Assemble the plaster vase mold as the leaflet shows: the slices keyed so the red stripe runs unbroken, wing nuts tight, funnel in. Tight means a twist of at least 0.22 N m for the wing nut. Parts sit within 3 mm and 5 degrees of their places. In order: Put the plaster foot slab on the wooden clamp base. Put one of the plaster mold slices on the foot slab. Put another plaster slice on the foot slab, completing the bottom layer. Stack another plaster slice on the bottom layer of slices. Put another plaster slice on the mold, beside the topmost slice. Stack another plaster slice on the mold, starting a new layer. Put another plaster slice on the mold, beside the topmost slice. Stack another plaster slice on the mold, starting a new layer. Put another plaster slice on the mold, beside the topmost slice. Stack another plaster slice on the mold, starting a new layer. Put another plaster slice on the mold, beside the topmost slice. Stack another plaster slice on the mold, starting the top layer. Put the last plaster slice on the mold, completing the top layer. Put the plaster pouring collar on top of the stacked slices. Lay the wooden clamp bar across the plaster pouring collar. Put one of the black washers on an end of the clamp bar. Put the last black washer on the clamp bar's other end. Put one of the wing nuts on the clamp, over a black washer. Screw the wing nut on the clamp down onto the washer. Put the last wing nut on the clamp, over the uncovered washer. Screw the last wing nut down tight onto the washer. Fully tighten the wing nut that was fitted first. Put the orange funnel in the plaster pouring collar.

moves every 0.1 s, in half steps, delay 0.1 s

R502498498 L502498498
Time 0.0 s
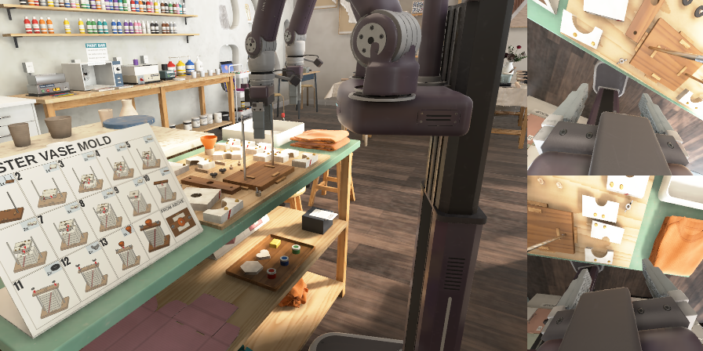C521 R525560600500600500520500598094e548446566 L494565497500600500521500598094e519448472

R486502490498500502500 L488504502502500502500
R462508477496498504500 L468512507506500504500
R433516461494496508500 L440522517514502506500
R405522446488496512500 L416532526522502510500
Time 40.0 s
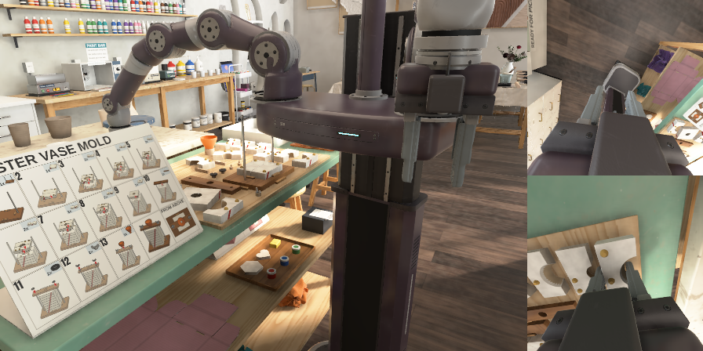C521 R383605531500600500416500554039e432503510 L545545347500600500407500537042e564443395

hold
hold
R518478500500512500500
R534462505500528500500
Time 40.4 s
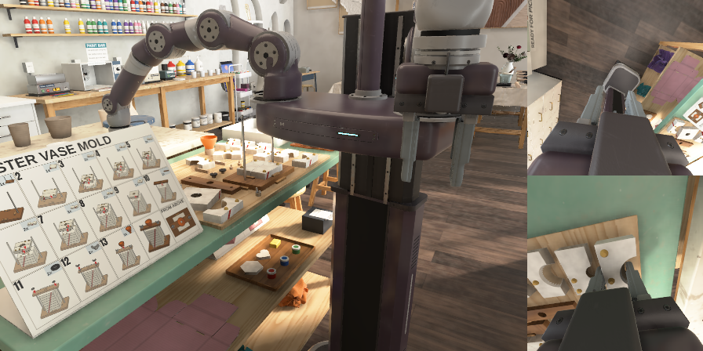C521 R384604531500600500418500557039e433501510 L545545347500600500407500537042e564443395

R556462509500548500500
R576472513500564500500
R588480516498574498500
R590486516498578498500
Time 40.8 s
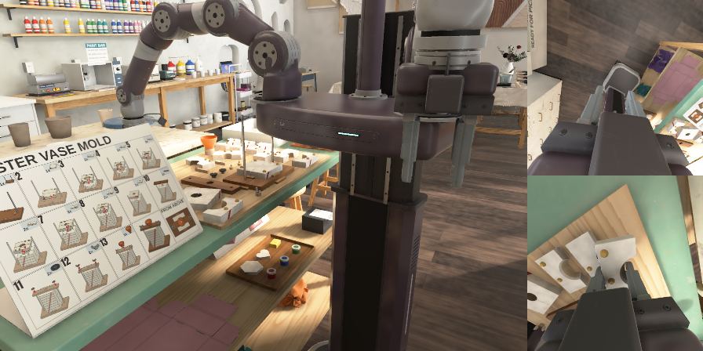C521 R398598534499600500449499586039e440488513 L545545347500600500407500537042e564443395

R590490514500580498500
R592490514500580498500
R592490514498578498500
R590492514498578498500
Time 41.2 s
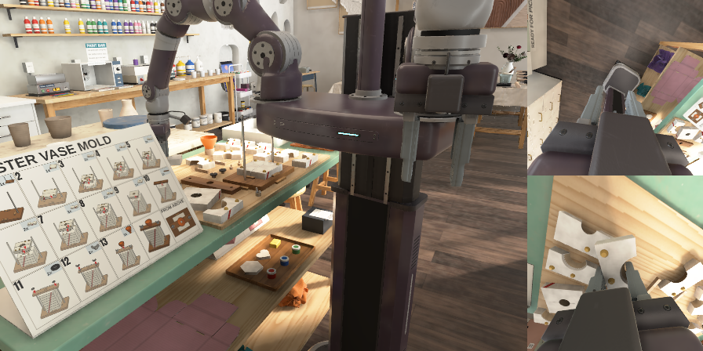C521 R416596537499600500506500600039e448480517 L545545347500600500407500537042e564443395

R590492516500578498500
R590492516500580496500
R590492514498580498500
R590492514500578498500
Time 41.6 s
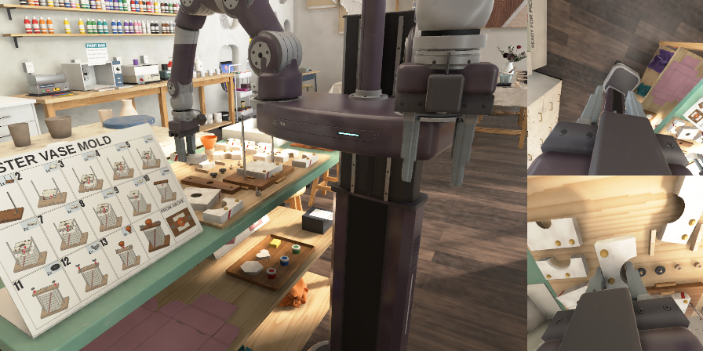C521 R435595541499600499560501580039e458475521 L545545348500600500407500537042e564443395

R590492514500578498500
R590492514500580498500
R590492514500580498500
R590492514500578498500
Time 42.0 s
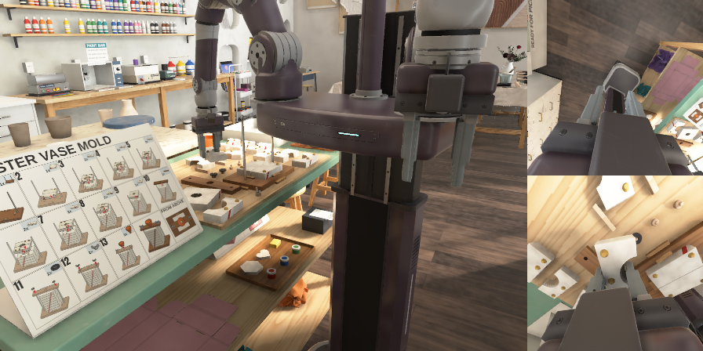C521 R454594545499600500594501534039e468471526 L545545348500600500407500537042e564443395

R590494514500578498500
R588494514500580498500
R586498512498578498500
R582506509500572496500
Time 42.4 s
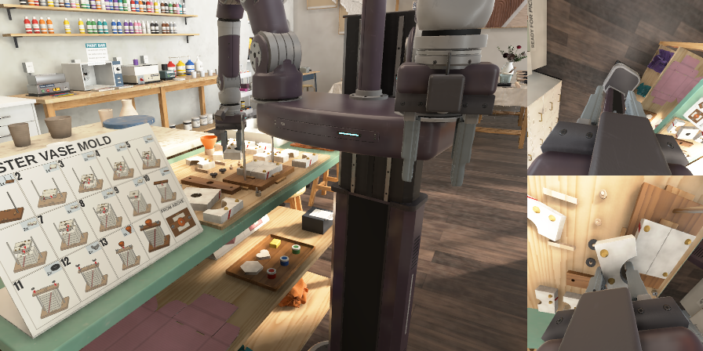C521 R472593548499600499597501476039e481469531 L545545348500600500407500537042e564443395

R564520507500556496500
R542528503500538498500
R522520500500520500500
hold
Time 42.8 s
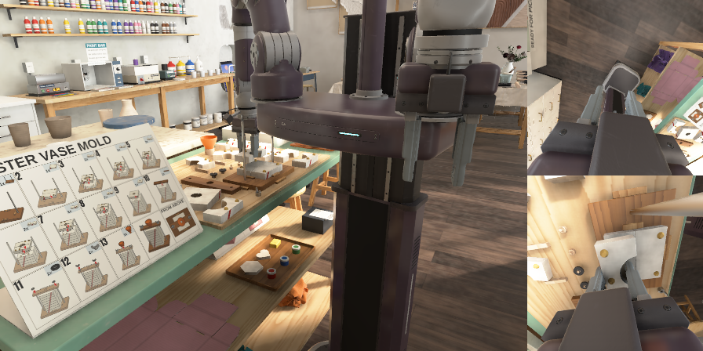C521 R482598549500600499586500448039e487472535 L545545348500600500407500537042e564443395

hold
hold
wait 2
R498500498
hold
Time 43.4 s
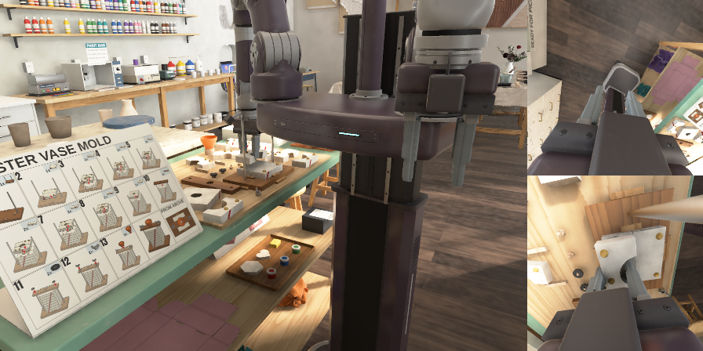C521 R482598549500600499585500448039e486473535 L545545348500600500407500537042e564443395

hold
hold
hold
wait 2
R504508496502502498500
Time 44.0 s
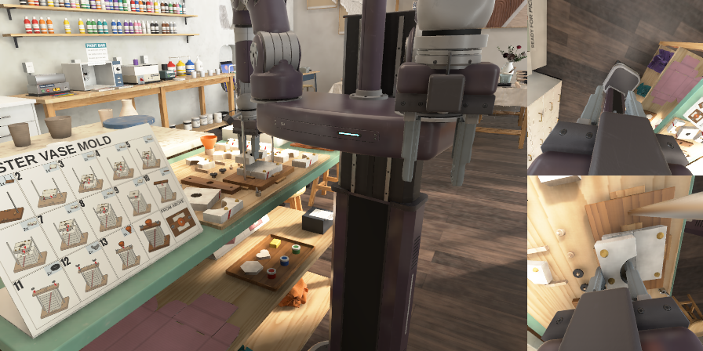C521 R482598549500600499585500448039e486473535 L545545348500600500407500537042e564443395

R506520494
R504522494502502500500
R502516496
R502508498
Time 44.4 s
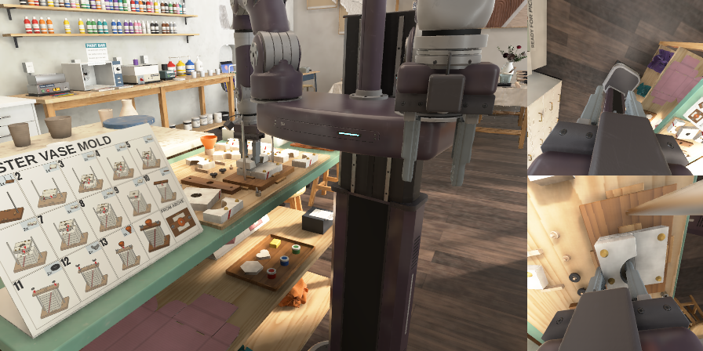C521 R482603548500600500585500447039e486476537 L545545348500600500407500537042e564443395

hold
hold
R500500498500500500515
R500500498500500500508
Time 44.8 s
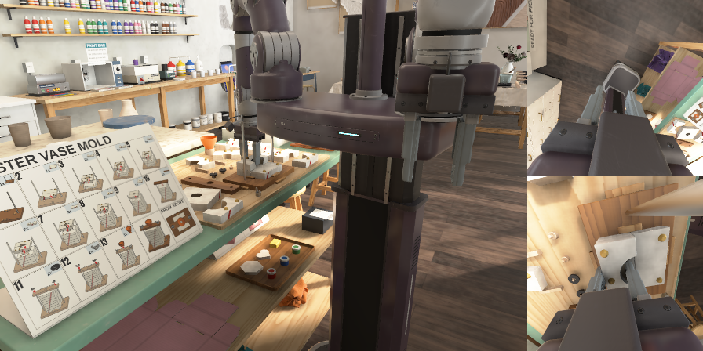C521 R483603548500600500585500447042e486477537 L545545348500600500407500537042e564443395

hold
hold
R500494498
R500474500
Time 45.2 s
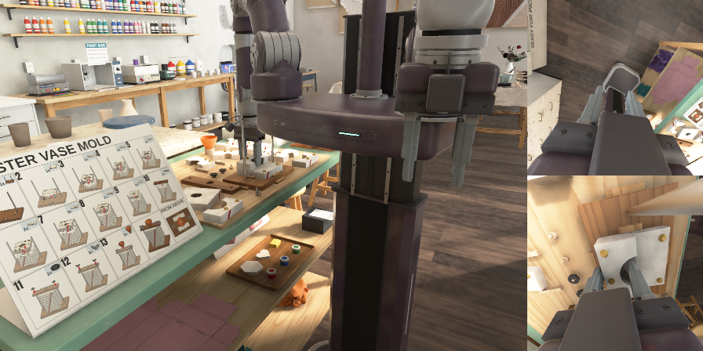C521 R483603548500600500585500447047e486477537 L545545348500600500407500537042e564443395

R498450498502498500500
R484434490500486500500
R466430477500470498504
R439436465500446498500
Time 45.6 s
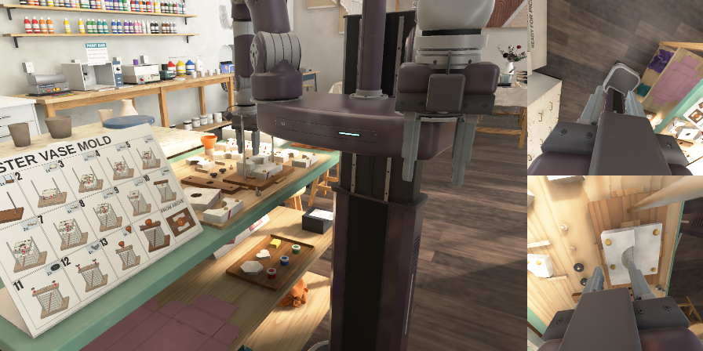C521 R479590546500600501590500456051e485465529 L545545348500600500407500537042e564443395

R417450451498426500497
R407460438498416500500
R405464430498414500500
R409466422496414500500
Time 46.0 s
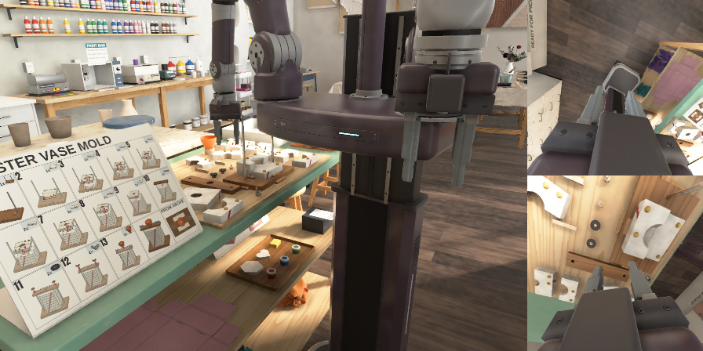C521 R460581534501600502599499512048e474457516 L545545348500600500407500537042e564443395

R413466416496414500500
R413466416496416502500
R412466414496416502500
R412468414496414500500
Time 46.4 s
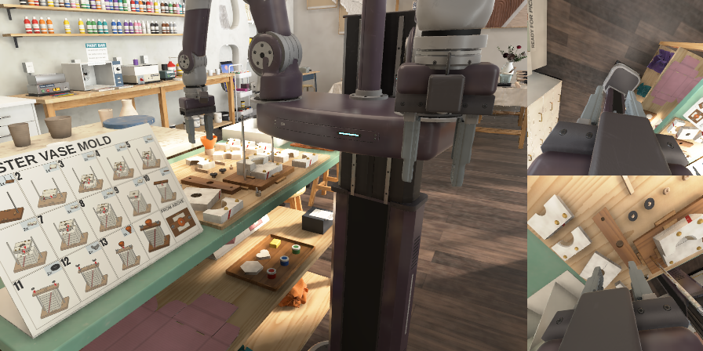C521 R442573516501600502573498568048e466453501 L545545347500600500407500537042e564443395

R412468414496414500500
R416468414496416502500
R419468419496420502500
R433472433496434500500
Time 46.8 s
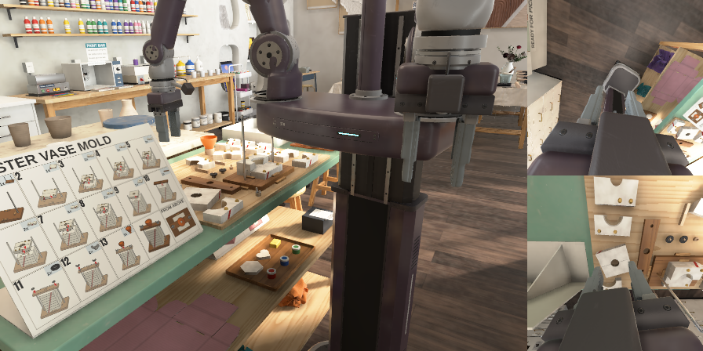C521 R424567498501600502521498598048e461451489 L545545347500600500407500537042e564443395

R451480451498450500500
R472490474498472502500
hold
hold
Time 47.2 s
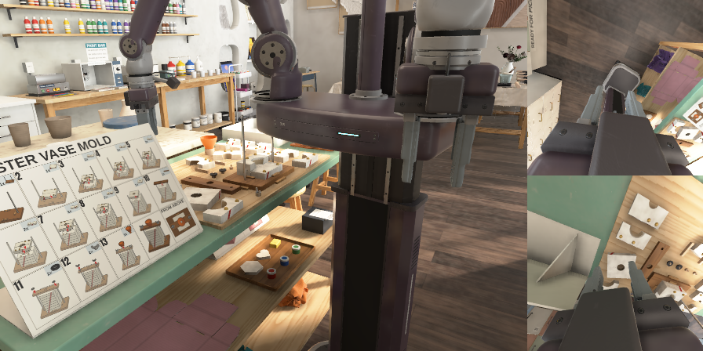C521 R417564491501600501497499600048e459452486 L545546347500600500407500537042e564443395

hold
R502498500
hold
R502498500
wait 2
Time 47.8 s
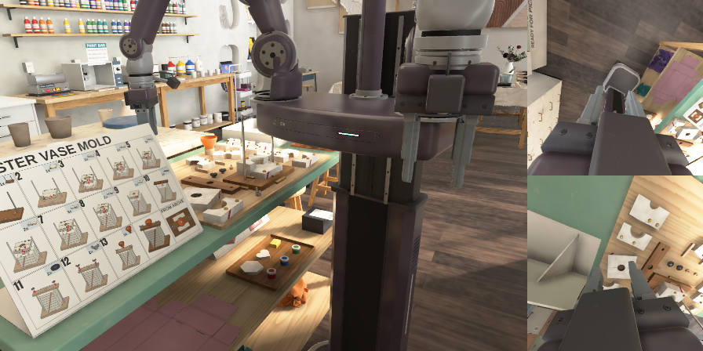C521 R417564491500600501497499600048e459452486 L545545347500600500407500537042e564443395

B498502496
B494508484
B487517467
B481526451
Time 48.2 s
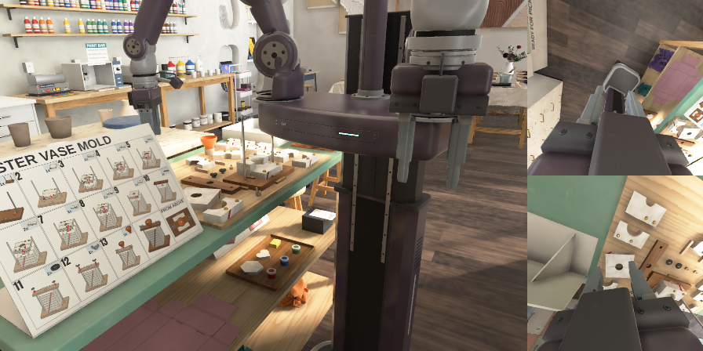C521 R422565497501600501502499600048e465452490 L542546347500600500409500542042e566443394

B477532441
B476535435
R504498498 B476534435
B478531440
